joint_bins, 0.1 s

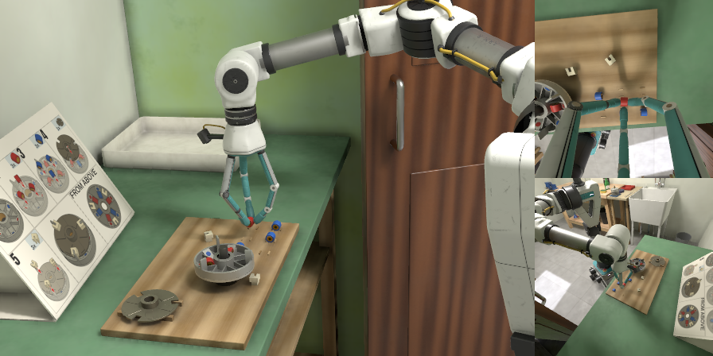R joints 109 31 -115 70 -72 79 -43, 650 -152 62, -2 -1 -100, -22 -98 1, 12, tips 0 -13 199, 12 8 199, -8 4 199. Torso joints 285. Base. Camera -205 874 722, 57 -72 -40, -80 -60 -6

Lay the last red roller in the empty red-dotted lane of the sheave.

131 121 127 130 135 131 149 12 128 128 128 128 128 128 128 128 128 128 128 128 128
